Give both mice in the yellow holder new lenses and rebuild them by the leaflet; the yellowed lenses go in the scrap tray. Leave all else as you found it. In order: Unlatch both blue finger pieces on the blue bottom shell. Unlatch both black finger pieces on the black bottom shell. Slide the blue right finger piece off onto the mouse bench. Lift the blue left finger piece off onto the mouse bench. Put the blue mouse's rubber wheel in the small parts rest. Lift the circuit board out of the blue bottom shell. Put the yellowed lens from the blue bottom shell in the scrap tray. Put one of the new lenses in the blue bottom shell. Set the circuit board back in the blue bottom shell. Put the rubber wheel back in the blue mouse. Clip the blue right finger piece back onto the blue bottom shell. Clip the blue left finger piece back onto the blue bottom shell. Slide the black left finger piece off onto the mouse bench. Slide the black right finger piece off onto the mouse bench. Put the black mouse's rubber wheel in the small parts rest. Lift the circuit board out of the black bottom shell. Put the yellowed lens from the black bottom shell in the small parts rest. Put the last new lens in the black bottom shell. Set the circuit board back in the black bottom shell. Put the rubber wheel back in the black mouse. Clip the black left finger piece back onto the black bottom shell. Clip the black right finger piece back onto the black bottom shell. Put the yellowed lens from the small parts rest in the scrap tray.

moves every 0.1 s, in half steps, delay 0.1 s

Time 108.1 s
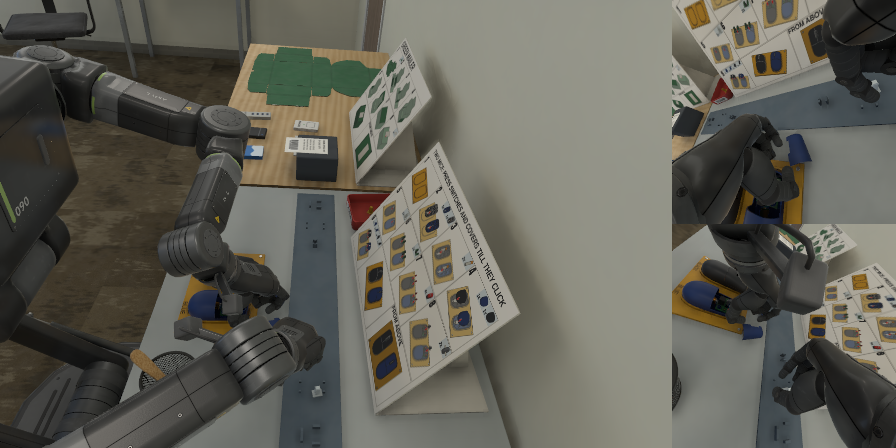C540 R492653343500600500535500594006t515532624i516562625m507544574r491540566l478539560e425606273 L477663375492600496418491444019t517477606i517429608m507456574r490459566l478461559e453610441

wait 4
R499496503
hold
hold
L495506503499502498500
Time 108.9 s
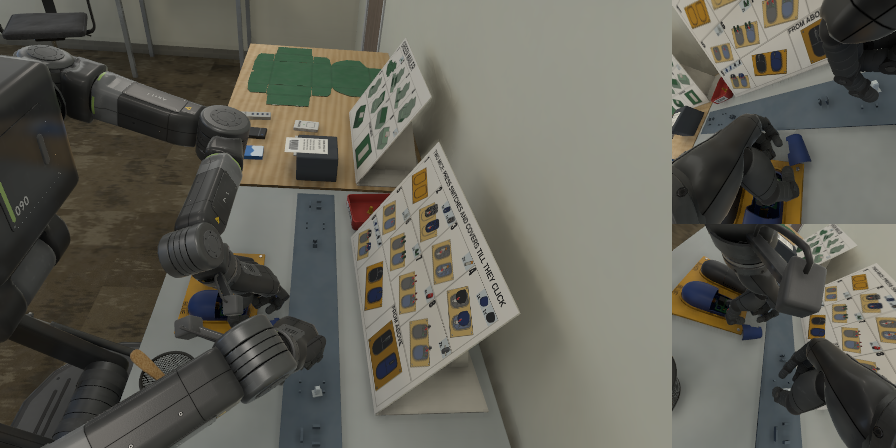C540 R492652343500600500535500594006t515532624i516562625m507544574r491540566l478539560e425606273 L477663375492600496418491444019t517477606i517429608m507456574r490459566l478461559e453609441

L493514504499506498500
L493518504
L496516502
hold
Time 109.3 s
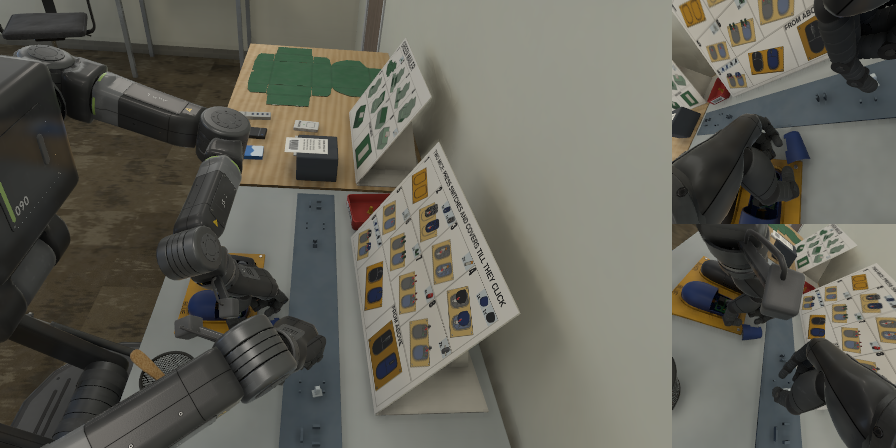C540 R492652343500600500535500594006t515532624i516562625m507544574r491540566l478539560e425606273 L476667375493600496416492446019t517477606i517429608m507456574r490459566l478461559e453611442

hold
hold
Lt500497500i500503500
Lt500492500i501508500
Lt500489500i501512500
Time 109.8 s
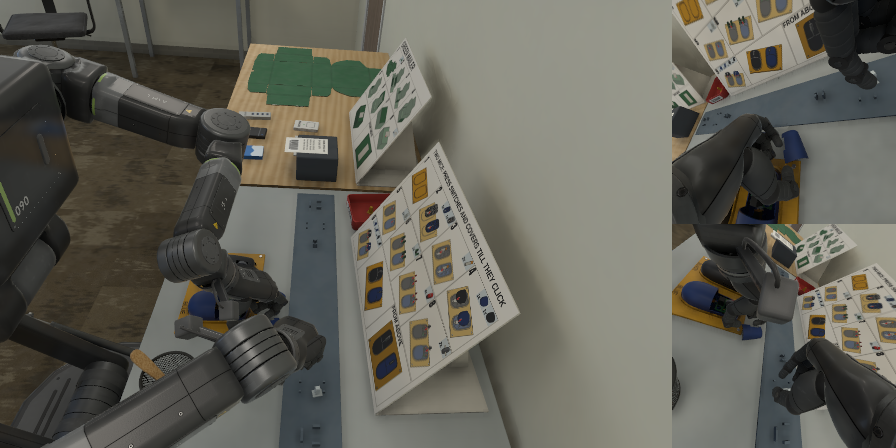C540 R492652343500600500535500594006t515532624i516562625m507544574r491540566l478539560e425606273 L476667375493600496416492446014t517474606i517433608m507456574r490459566l478461559e453611442

Lt500491500i501510500
Lt501494500i501505500
Lt500504499i500502498
Lt500503497i501504496m500500498r500500498l501500499
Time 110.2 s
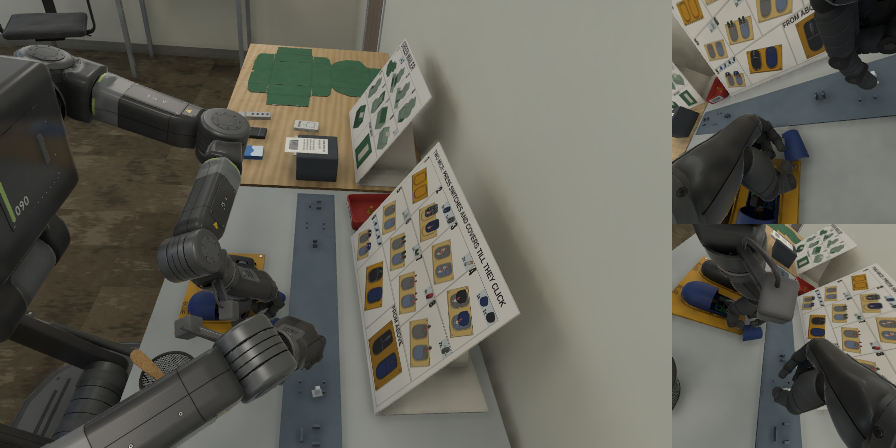C540 R492652343500600500535500594006t515532624i516562625m507544574r491540566l478539560e425606273 L476667375493600496416492446006t517468608i518438609m507456574r490459566l478461559e453611442

Lt500501497i501505496m500500497r500500497l501500497
Lt500498499i501505499m500500497
Lt500496499m500500497r500500497l501500497
Lm500500497r500500497
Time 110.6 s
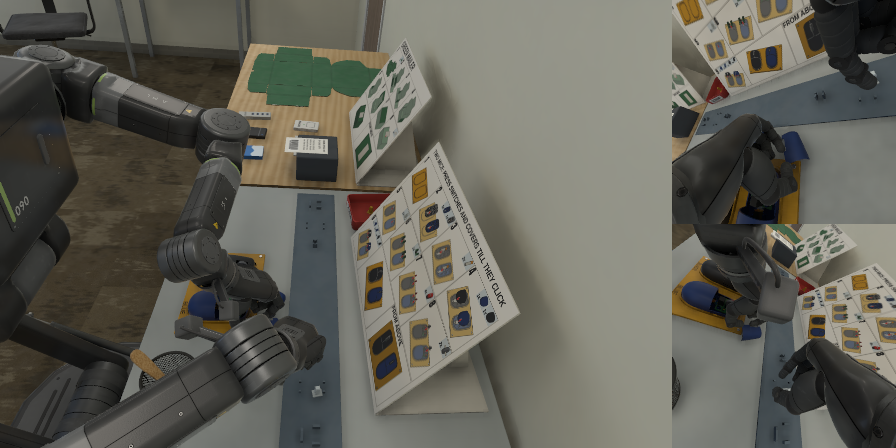C540 R492652343500600500535500594006t515532624i516562625m507544574r491540566l478539560e425606273 L476667375493600496416492446008t518471606i518441608m507456571r490460563l479461556e453611442

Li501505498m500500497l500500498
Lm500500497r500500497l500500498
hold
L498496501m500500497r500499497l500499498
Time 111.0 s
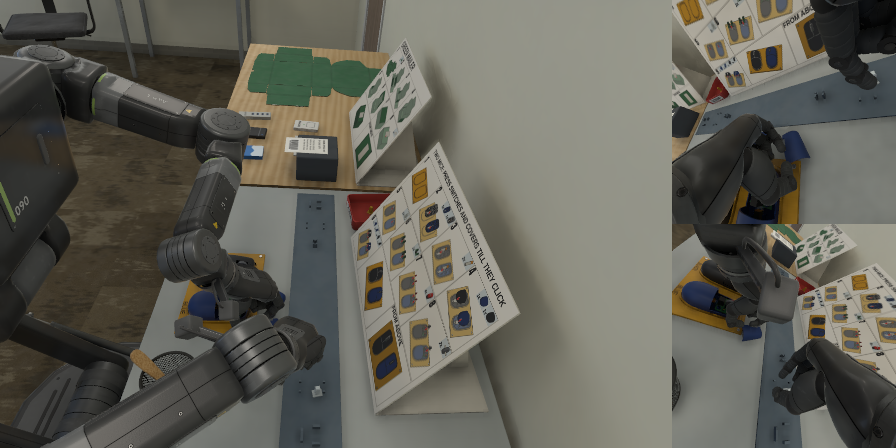C540 R492652343500600500535500594006t515532624i516562625m507544574r491540566l478539560e425606273 L476667375493600496416492446007t518470607i519440608m507456567r490460560l479461554e453611442

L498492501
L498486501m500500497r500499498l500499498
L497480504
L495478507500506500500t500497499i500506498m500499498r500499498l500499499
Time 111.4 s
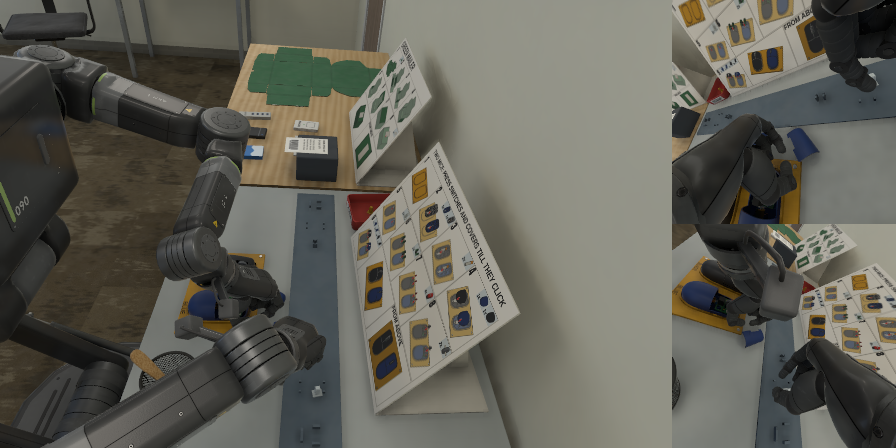C540 R492652343500600500535500594006t515532624i516562625m507544574r491540566l478539560e425606273 L476666375493600496416492446004t517469605i519444607m507456564r490459557l478459552e453611442

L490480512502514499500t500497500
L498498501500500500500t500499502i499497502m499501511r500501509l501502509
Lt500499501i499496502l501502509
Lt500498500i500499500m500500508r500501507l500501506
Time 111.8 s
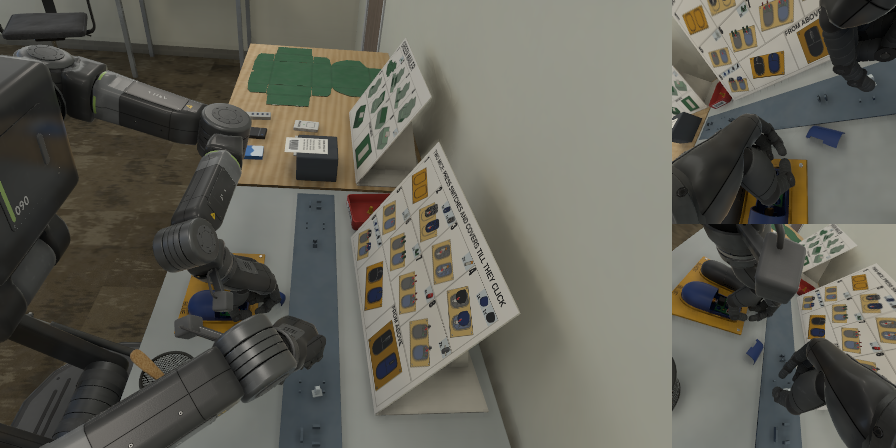C540 R492652343500600500535500594006t515532624i516562625m507544574r491540566l478539560e425606273 L476664376493600496415492448000t517466606i519445607m506457569r490460561l479461556e453610444

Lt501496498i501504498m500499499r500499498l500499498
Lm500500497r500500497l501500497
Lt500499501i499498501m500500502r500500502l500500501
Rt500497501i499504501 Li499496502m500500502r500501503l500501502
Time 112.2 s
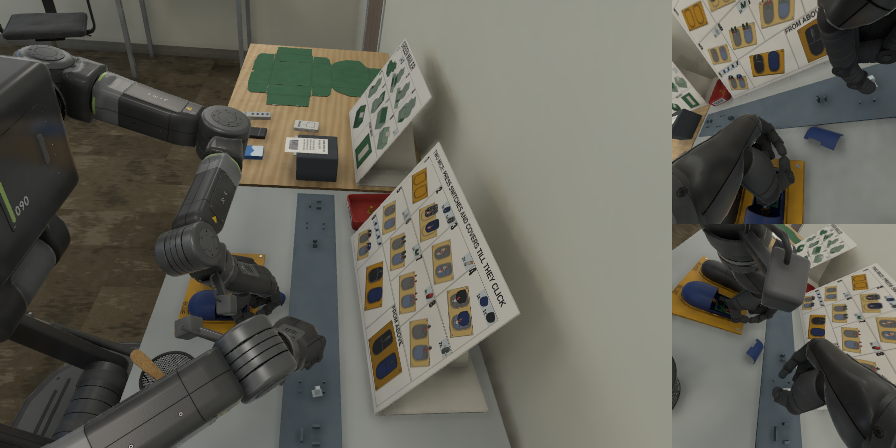C540 R492652343500600500535500594006t515532624i516562625m507544574r491540566l478539560e425606273 L476664375493600496415492447000t518463605i519447606m506457571r490459562l479461557e453610443

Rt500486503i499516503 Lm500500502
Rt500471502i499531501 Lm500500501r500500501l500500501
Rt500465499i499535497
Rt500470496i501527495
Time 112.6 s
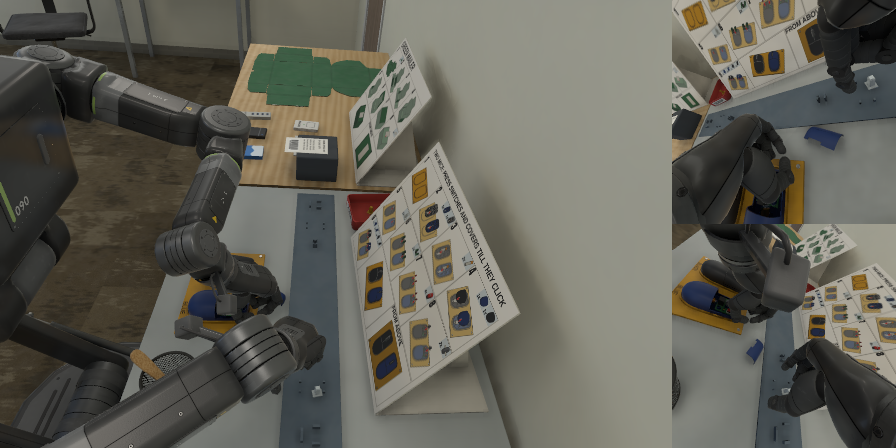C540 R492652343500600500535500594047t515506626i514592627m507544574r491540566l478539560e425606273 L476664375493600496415492447000t518463606i518443608m506457574r490460566l478461559e453610443

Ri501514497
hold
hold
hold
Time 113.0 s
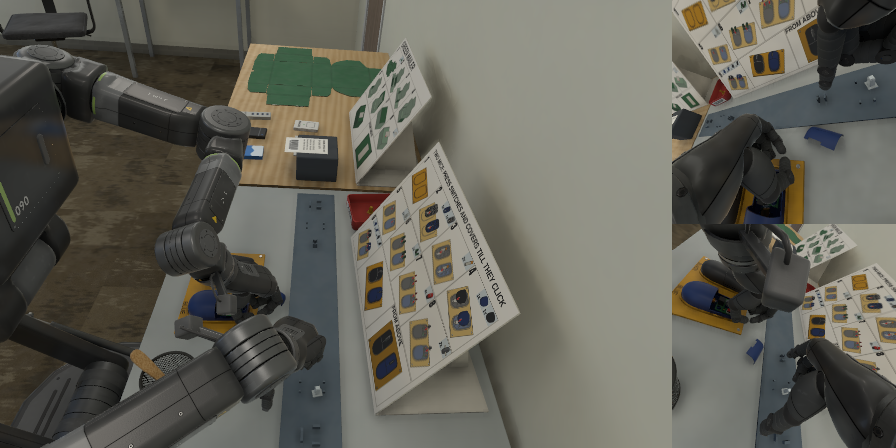C540 R492652343500600500535500594071t515488623i515604624m507544574r491540566l478539560e425606273 L476664375493600496415492447000t518463606i518443608m506457574r490460566l478461559e453610443

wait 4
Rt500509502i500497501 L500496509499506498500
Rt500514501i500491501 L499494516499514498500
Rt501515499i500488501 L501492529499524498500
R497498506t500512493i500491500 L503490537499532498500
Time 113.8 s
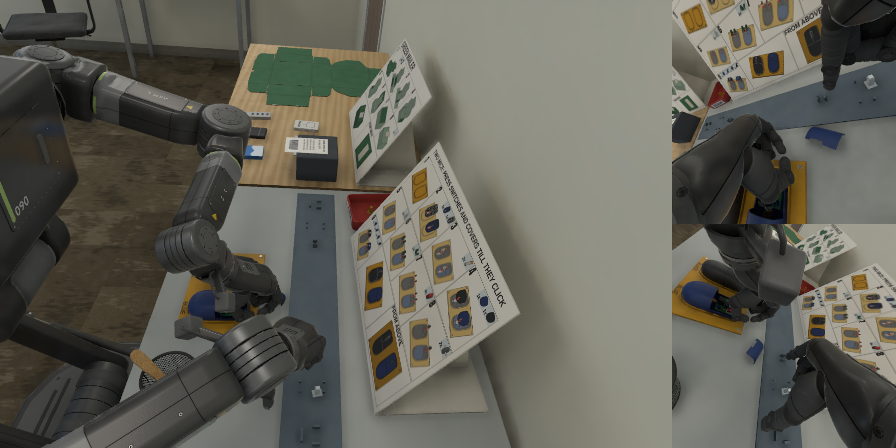C540 R492652343500600500535500594060t515496624i515599626m507544574r491540566l478539560e425606273 L476664376493600496413492451000t518463606i518443608m506457574r490460566l478461559e453610445

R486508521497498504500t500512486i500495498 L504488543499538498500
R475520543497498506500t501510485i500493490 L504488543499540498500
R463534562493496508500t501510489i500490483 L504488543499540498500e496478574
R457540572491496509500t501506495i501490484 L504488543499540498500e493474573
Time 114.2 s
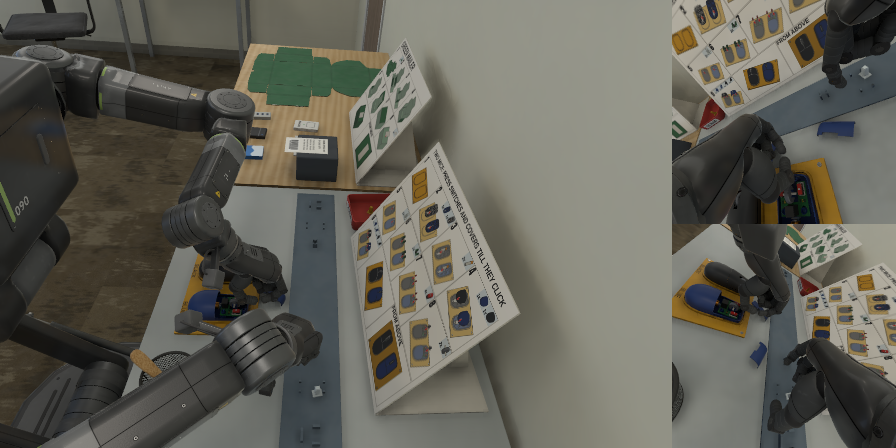C540 R489655348497600499534502594034t516515610i515584620m507544574r491540566l478539560e427608276 L477662385494600497403493476000t518463606i518443608m506457574r490460566l478461559e453606462

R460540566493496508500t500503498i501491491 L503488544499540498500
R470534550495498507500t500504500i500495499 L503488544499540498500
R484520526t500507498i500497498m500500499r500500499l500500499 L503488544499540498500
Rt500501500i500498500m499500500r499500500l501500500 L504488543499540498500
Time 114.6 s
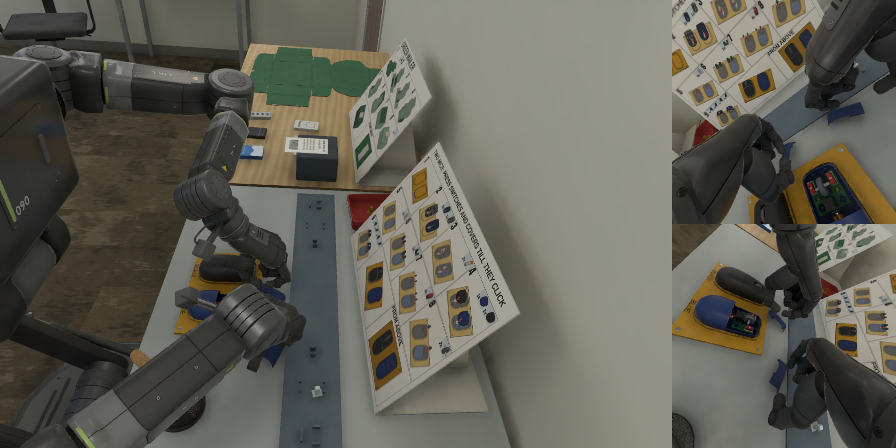C540 R482663359491599494532509595023t516521607i516574608m507544574r491540566l478539559e431611280 L478660393494600499400494504000t518463606i518443608m506457574r490460566l478461559e450602476

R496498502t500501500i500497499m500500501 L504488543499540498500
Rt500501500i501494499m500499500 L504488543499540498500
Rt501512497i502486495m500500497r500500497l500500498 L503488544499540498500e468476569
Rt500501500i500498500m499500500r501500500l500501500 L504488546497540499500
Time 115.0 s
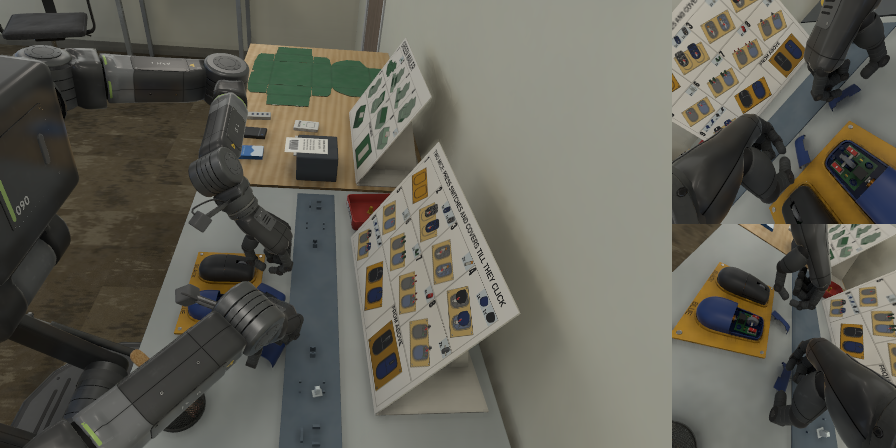C540 R482663360491599494532509594019t516523606i517570607m506544574r490540566l479539559e431611280 L479658400495600500404496528000t518463606i518443608m506457574r490460566l478461559e446600486

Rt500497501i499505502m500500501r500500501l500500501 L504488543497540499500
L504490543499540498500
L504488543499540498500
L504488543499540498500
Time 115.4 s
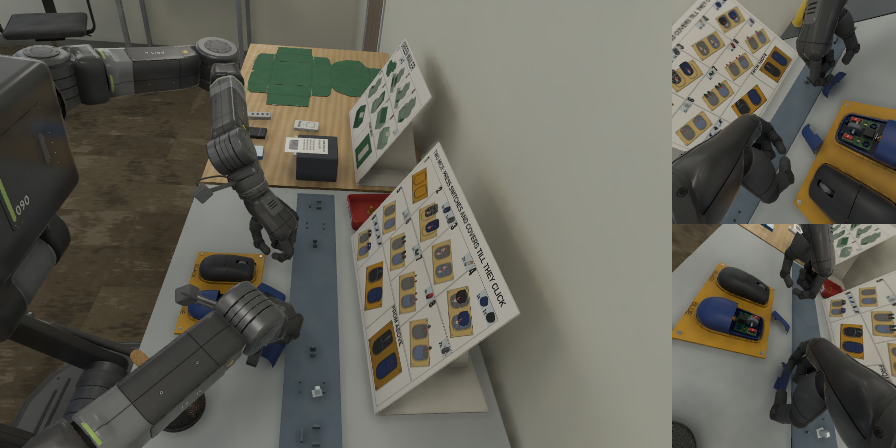C540 R482663360491599494532509594018t517524606i517570608m506543574r490540566l479539560e431611280 L480656410497600500417497556000t518463606i518443608m506457574r490460566l478461559e438595500

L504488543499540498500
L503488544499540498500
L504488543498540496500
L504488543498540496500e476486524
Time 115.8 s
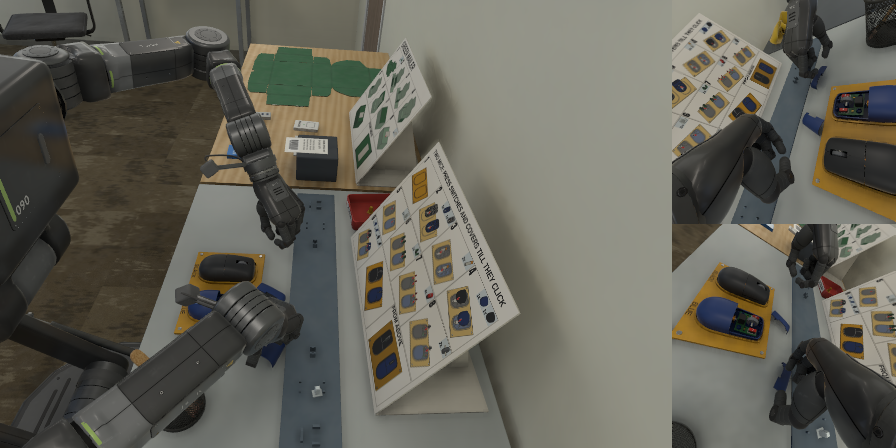C540 R482663360491599494532509594018t517523606i517571608m506543574r490540566l479539560e431611280 L481654417497600501433498574000t518463606i518443608m506457574r490460566l478461559e433593506

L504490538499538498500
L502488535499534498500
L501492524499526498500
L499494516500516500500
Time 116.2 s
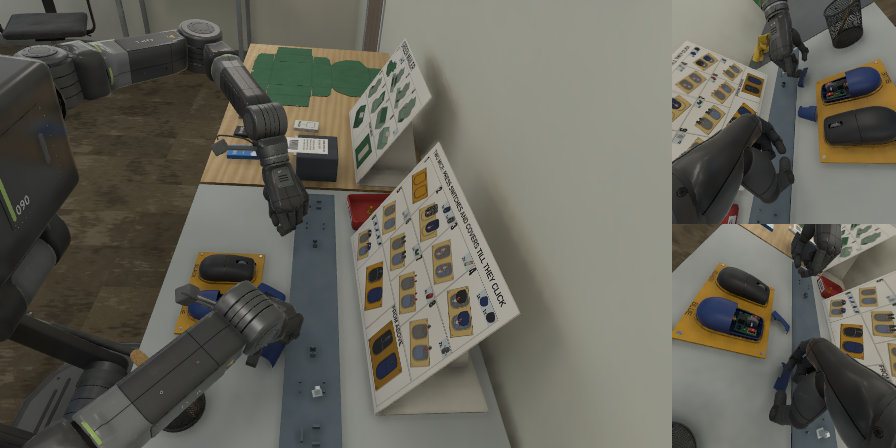C540 R482663360491599494532509594018t517523606i517571608m506543574r490540566l479539560e431611280 L483653425499600500454500589000t518463606i518443608m506457574r490460566l478461559e429592510

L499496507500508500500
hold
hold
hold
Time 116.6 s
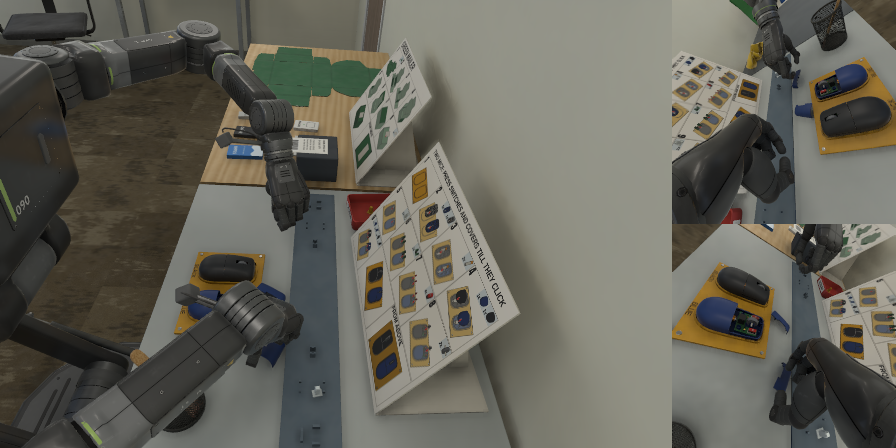C540 R482663360491599494532509594018t517523606i517571608m506543574r490540566l479539560e431611280 L483652427500600500461500592000t518463606i518443608m506457574r490460566l478461559e428592511

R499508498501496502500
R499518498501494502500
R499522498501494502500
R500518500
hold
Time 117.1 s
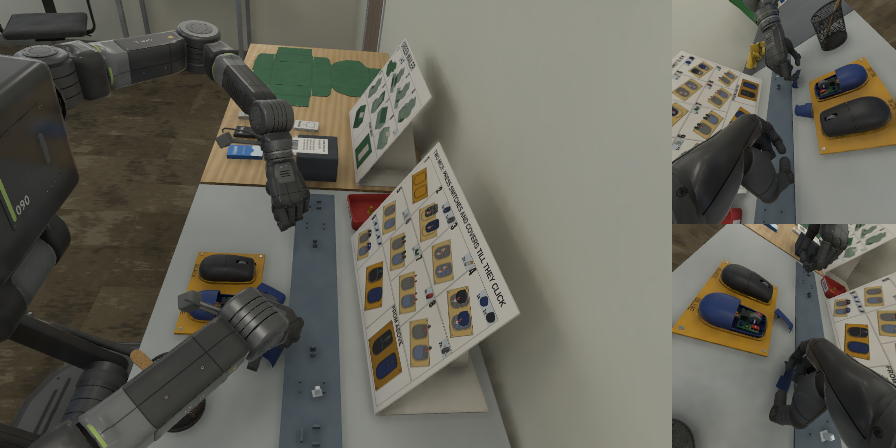C540 R482666360490599494529508595018t517523606i517571608m506543574r490540566l479539560e431612281 L483652427500600500461500592000t518463606i518443608m506457574r490460566l478461559e428592511

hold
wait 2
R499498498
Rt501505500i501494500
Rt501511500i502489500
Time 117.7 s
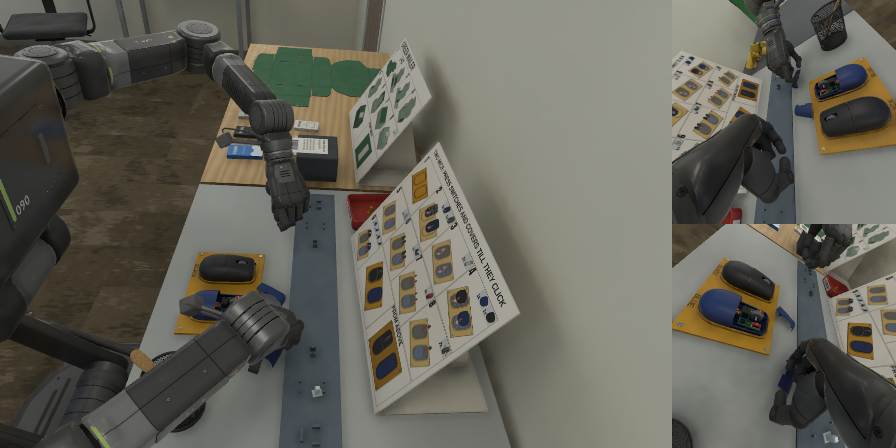C540 R482668360490599494528508596018t517523606i517571608m506543574r490540566l479539560e431613281 L483652427500600500461500592000t518463606i518443608m506457574r490460566l478461559e428592511

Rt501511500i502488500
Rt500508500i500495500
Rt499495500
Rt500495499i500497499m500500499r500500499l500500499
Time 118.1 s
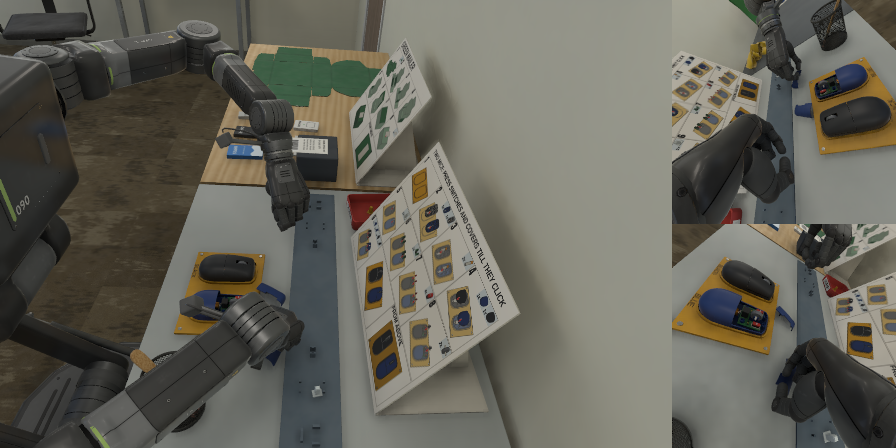C540 R482668360490599494528508596001t518535607i518559608m506543574r490540566l479539560e431613281 L483652427500600500461500592000t518463606i518443608m506457574r490460566l478461559e428592511

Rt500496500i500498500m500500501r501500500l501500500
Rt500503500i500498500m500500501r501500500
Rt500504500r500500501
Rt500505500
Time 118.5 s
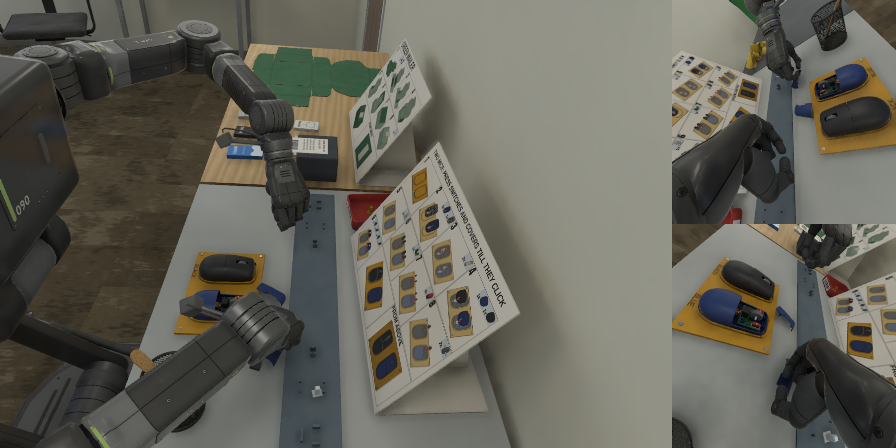C540 R482668360490599494528508596005t517531606i518558608m506543574r491540566l479539560e431613281 L483652427500600500461500592000t518463606i518443608m506457574r490460566l478461559e428592511

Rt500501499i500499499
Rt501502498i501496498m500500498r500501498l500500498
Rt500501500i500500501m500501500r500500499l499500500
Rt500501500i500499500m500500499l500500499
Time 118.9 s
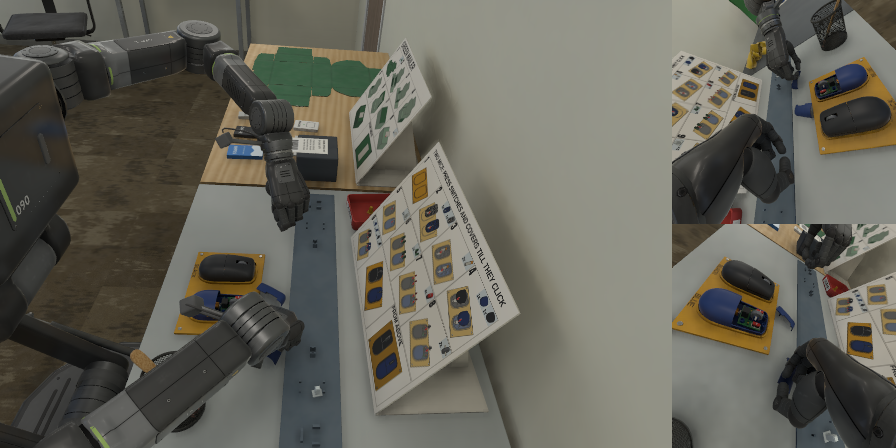C540 R482668360490599494528508596000t518535605i519555607m506543573r490540565l479539559e431613281 L483652427500600500461500592000t518463606i518443608m506457574r490460566l478461559e428592511

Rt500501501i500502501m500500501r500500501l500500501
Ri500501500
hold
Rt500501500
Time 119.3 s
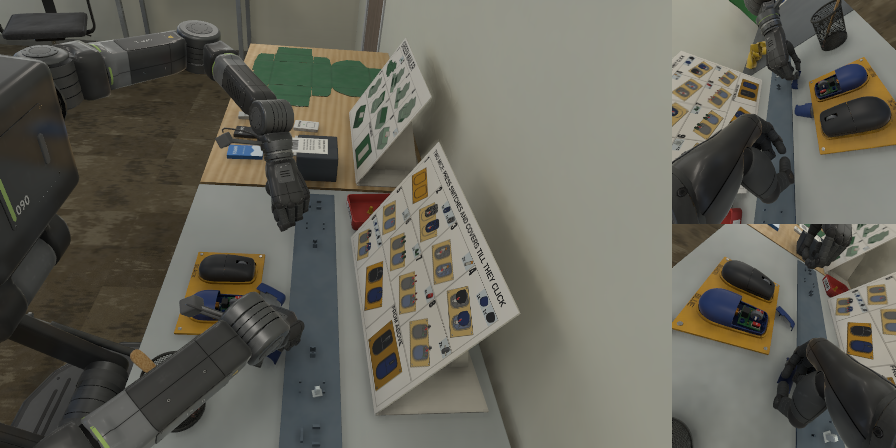C540 R482668360490599494528508596000t518536606i519557608m506543574r490540566l479539560e431613281 L483652427500600500461500592000t518463606i518443608m506457574r490460566l478461559e428592511

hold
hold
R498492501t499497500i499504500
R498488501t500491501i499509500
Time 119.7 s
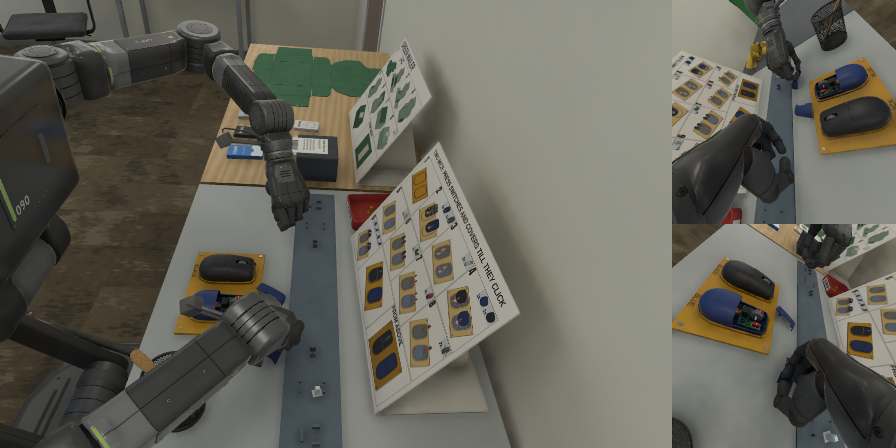C540 R482668360490599494528508596000t518537606i519557608m506543574r490540566l479539560e431613281 L483652427500600500461500592000t518463606i518443608m506457574r490460566l478461559e428592511

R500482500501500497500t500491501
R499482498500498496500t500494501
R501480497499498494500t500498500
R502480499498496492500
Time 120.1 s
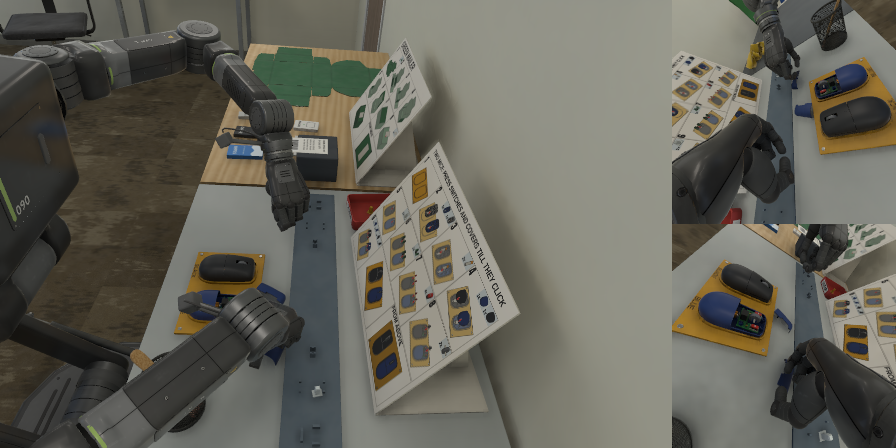C540 R482665360492599494528508596011t518528607i518566608m506543574r490540566l479539560e431612281 L483652427500600500461500592000t518463606i518443608m506457574r490460566l478461559e428592511

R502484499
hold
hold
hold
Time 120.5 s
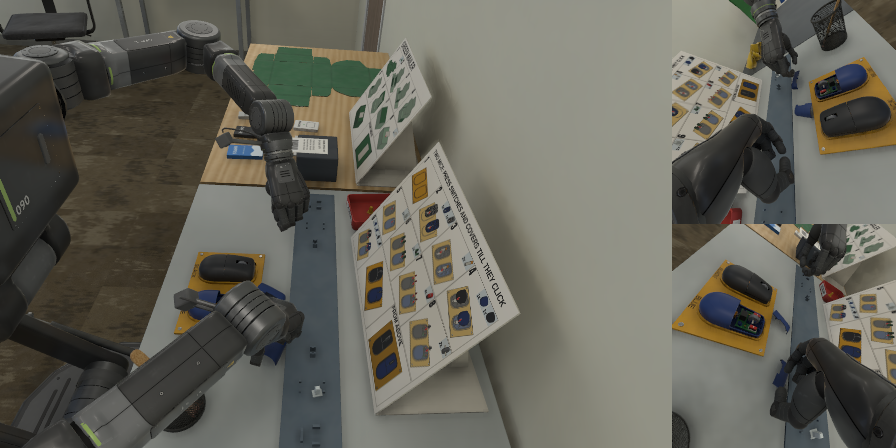C540 R483663359495600493527508596012t518528607i518566608m506543574r490540566l479539560e431611280 L483652427500600500461500592000t518463606i518443608m506457574r490460566l478461559e428592511

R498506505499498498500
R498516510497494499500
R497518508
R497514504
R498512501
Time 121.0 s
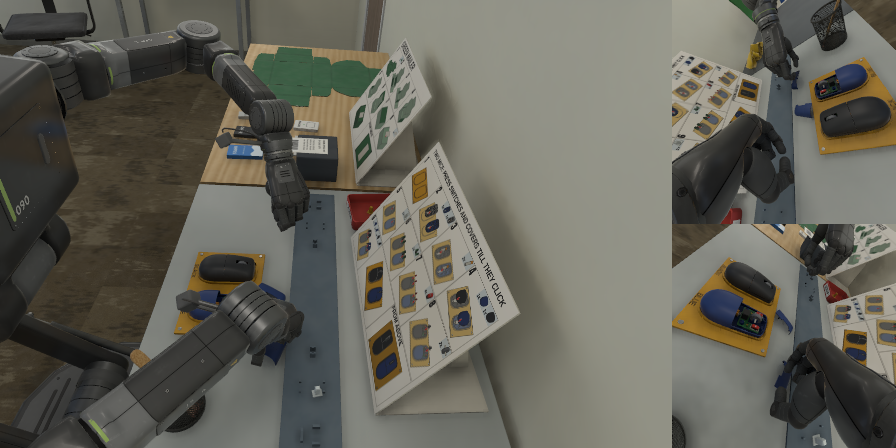C540 R483665361496600492524509597012t518528607i518566608m506543574r490540566l479539560e432612281 L483652427500600500461500592000t518463606i518443608m506457574r490460566l478461559e428592511

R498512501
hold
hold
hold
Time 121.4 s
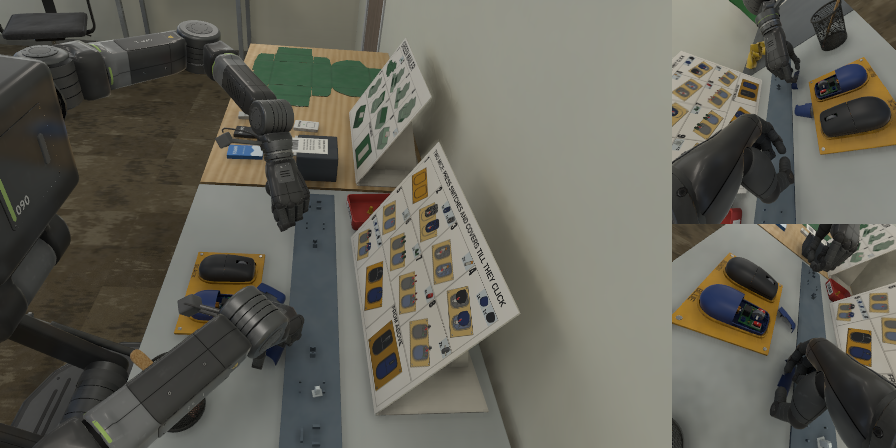C540 R483668361496600492524509597012t518528607i518566608m506543574r490540566l479539560e432613282 L483652427500600500461500592000t518463606i518443608m506457574r490460566l478461559e428592511

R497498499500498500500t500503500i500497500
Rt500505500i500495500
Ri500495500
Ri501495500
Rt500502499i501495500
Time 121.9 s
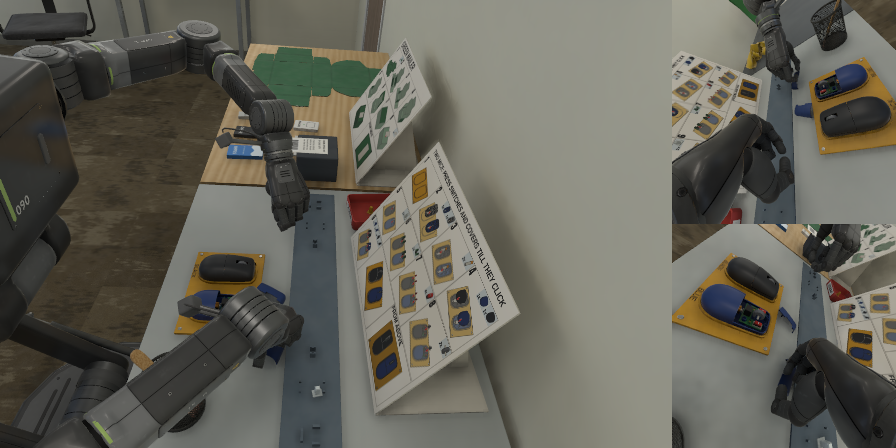C540 R483668361496600492523509597005t518532607i518561608m506543574r490540566l479539560e432613282 L483652427500600500461500592000t518463606i518443608m506457574r490460566l478461559e428592511

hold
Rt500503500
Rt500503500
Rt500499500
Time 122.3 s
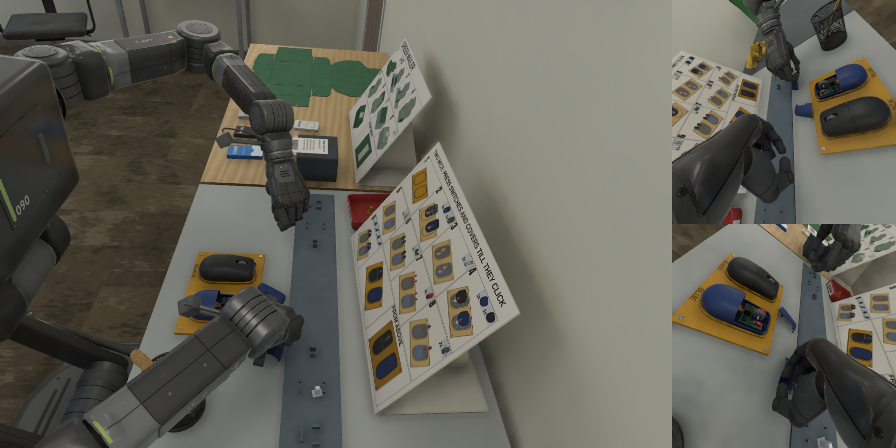C540 R483668361496600492523509597001t518534606i519557608m506543574r490540566l479539560e432613282 L483652427500600500461500592000t518463606i518443608m506457574r490460566l478461559e428592511

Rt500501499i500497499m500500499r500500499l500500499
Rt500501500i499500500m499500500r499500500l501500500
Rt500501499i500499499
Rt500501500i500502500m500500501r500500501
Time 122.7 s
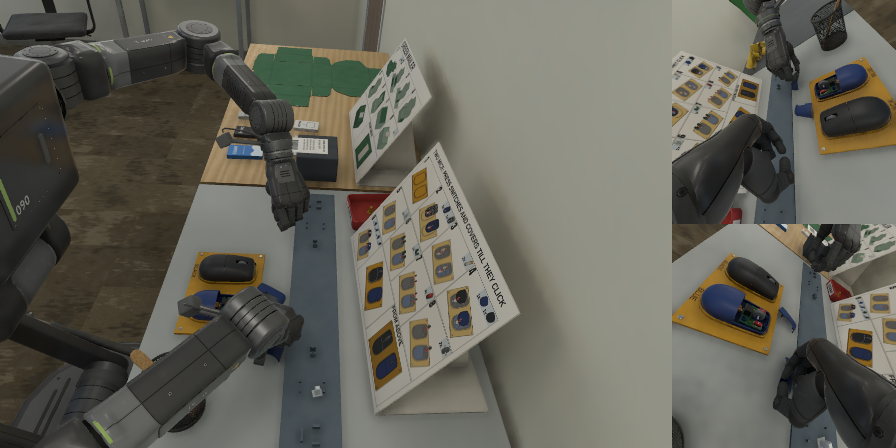C540 R483668361496600492523509597000t518535606i519556607m506543574r490540566l479539559e432613282 L483652427500600500461500592000t518463606i518443608m506457574r490460566l478461559e428592511

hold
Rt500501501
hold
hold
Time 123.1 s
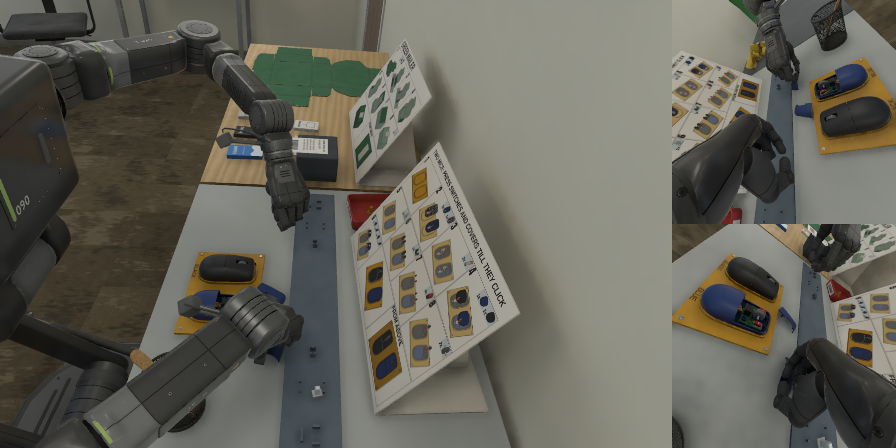C540 R483668361496600492523509597000t518536606i519557607m506543575r490540566l479539560e432613282 L483652427500600500461500592000t518463606i518443608m506457574r490460566l478461559e428592511

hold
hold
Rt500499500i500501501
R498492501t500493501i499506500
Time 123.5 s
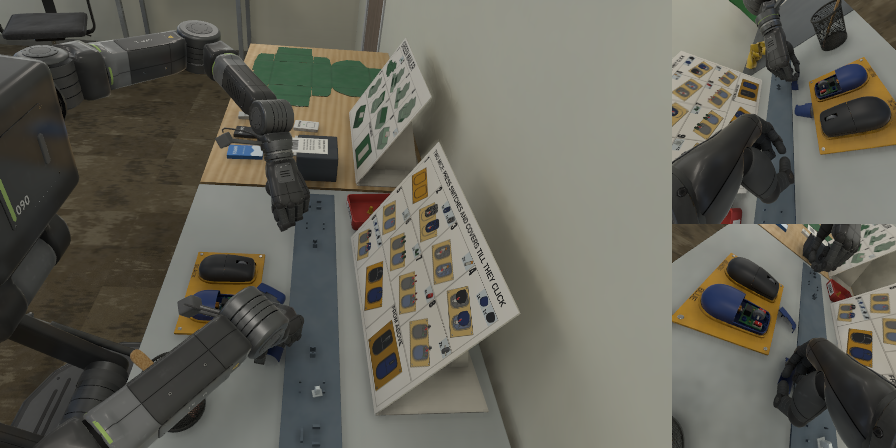C540 R483668361496600492523509597000t518537607i519558608m506543575r490540566l479539560e432613282 L483652427500600500461500592000t518463606i518443608m506457574r490460566l478461559e428592511

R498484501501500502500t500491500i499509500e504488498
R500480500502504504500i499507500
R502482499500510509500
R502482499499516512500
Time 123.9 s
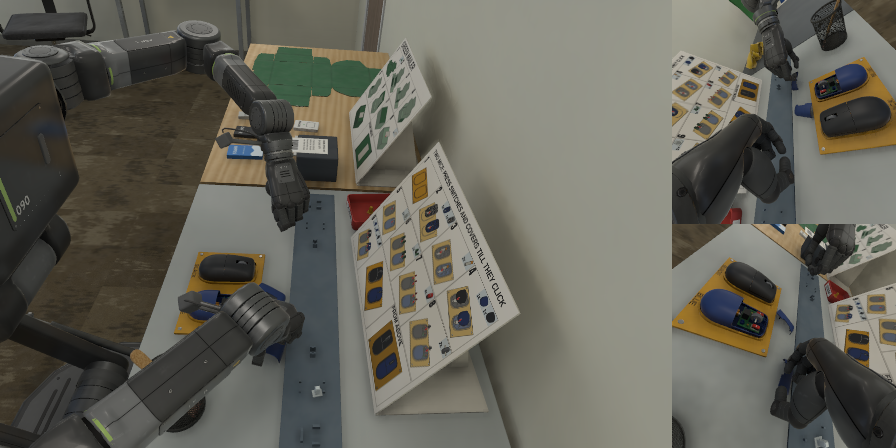C540 R483665361492599493526509596012t518528607i518566608m506543575r490540566l479539560e433611282 L483652427500600500461500592000t518463606i518443608m506457574r490460566l478461559e428592511

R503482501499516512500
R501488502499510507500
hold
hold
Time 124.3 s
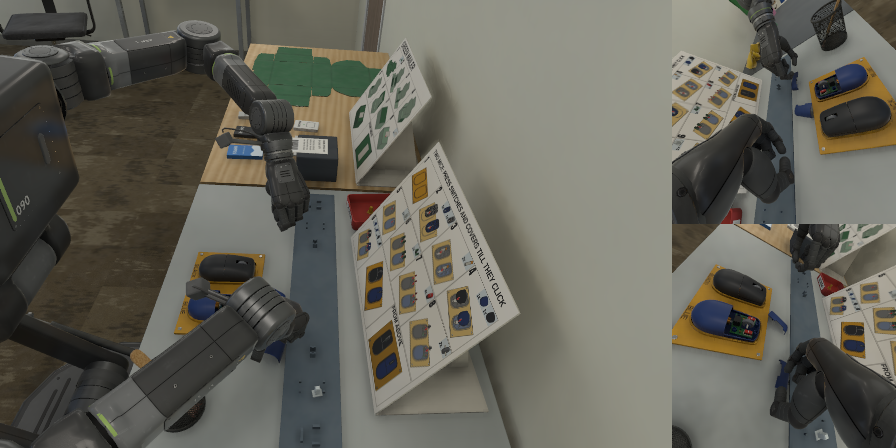C540 R483663361486599493532511594012t518528607i518566608m506543575r490540566l479539560e434610282 L483652427500600500461500592000t518463606i518443608m506457574r490460566l478461559e428592511

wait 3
R499498498
hold
hold
R497498499
hold
hold
R496504502500492500500
R496510502500484500500
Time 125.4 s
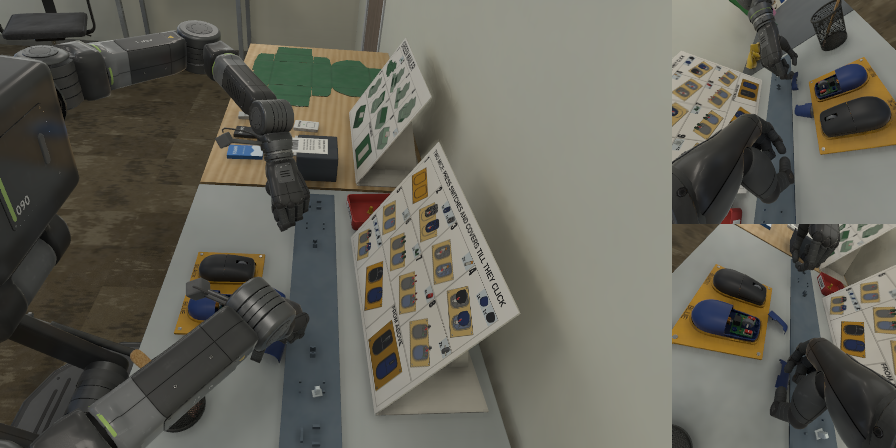C540 R483663361487599493532511594012t518528607i518566608m506543575r490540566l479539560e434611283 L483652427500600500461500592000t518463606i518443608m506457574r490460566l478461559e428592511

R496512502500482500500
R496510500498484501500
R496510500
R496510502500496500500
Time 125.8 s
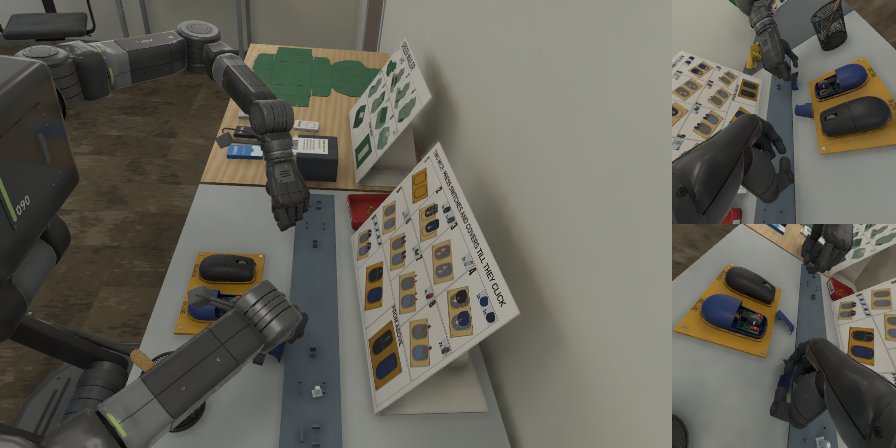C540 R483665361487599491522512597012t518528607i518566608m506543575r490540566l479539560e435612284 L483652427500600500461500592000t518463606i518443608m506457574r490460566l478461559e428592511

R498510501
R499508498
R499504498
hold
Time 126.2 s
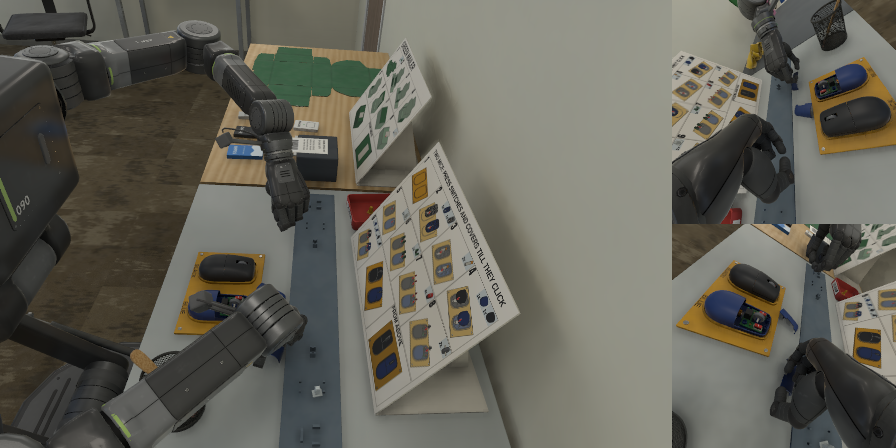C540 R483667361487599491520512597012t518528607i518566608m506543575r490540566l479539560e435613284 L483652427500600500461500592000t518463606i518443608m506457574r490460566l478461559e428592511

hold
Rt499497500i499503500
R498498501t499496500i499505500
hold
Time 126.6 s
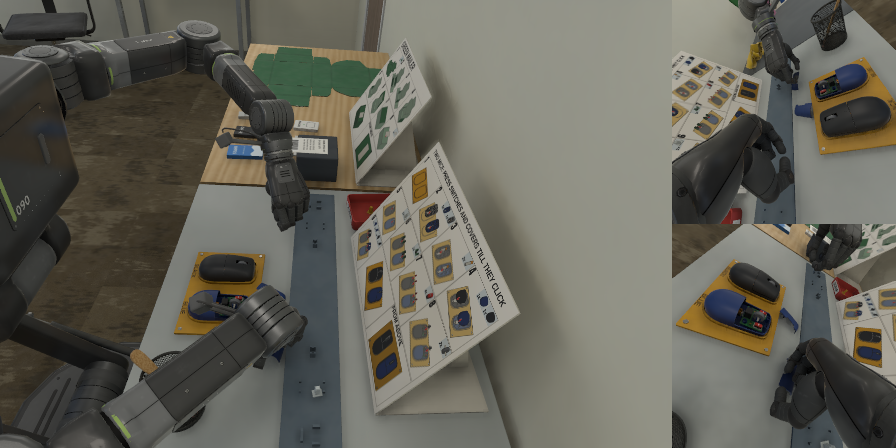C540 R483668361487599491520512597013t518527607i517567608m506543575r490540566l479539560e435613284 L483652427500600500461500592000t518463606i518443608m506457574r490460566l478461559e428592511

Ri500502500
R498498501
Ri500499500
hold
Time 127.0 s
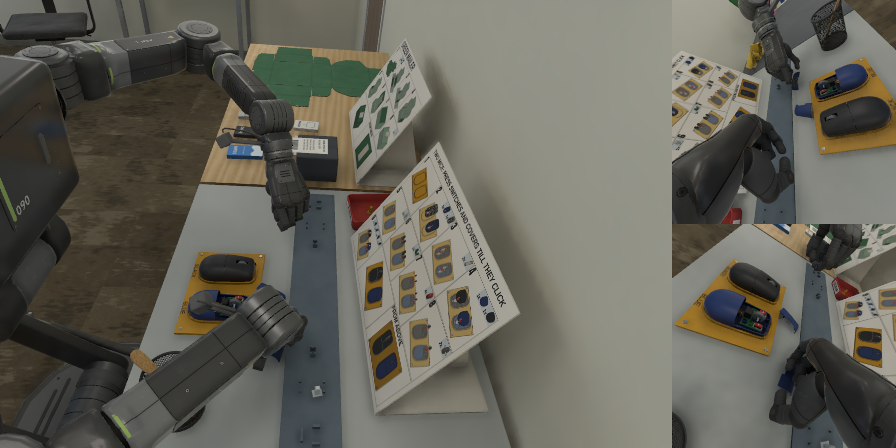C540 R483668361487599491520512597018t517524607i517571608m506543575r490540566l479539560e435613285 L483652427500600500461500592000t518463606i518443608m506457574r490460566l478461559e428592511

hold
hold
R498488501
R500478500
